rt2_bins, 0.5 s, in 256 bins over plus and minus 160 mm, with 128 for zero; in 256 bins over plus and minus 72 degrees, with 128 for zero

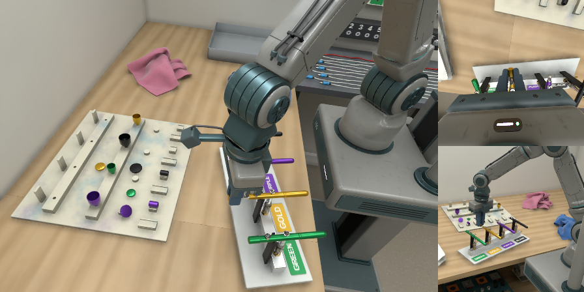R 414 335 909, 1 0 -100, 26 -96 0, 12. Base. Camera 441 654 1341, 3 -72 -70, -99 -13 9

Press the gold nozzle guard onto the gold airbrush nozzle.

0 115 125 128 128 129 128 255 128 128 128
